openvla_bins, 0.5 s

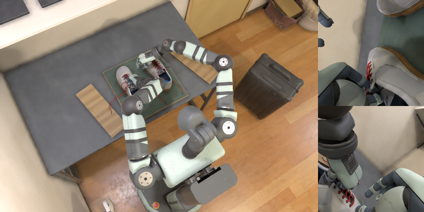R -97 -209 1478, -35 43 83, -90 9 -42, 9, tips 12 24 105, 13 55 105, 6 37 62, -8 33 55. L -160 -115 1530, -51 44 74, 38 89 -26, 0, tips 13 -33 104, 14 -46 106, 5 -36 62, -8 -34 55. Base. Camera 2260, 6 -35 -94

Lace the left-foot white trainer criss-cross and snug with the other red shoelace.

128 128 128 128 128 128 29 128 128 128 128 128 128 128 128 128 128 128 128 132 126 125 138 160 131 0 128 123 127 129 133 126 128 128 127 128 128 127 128 128 128
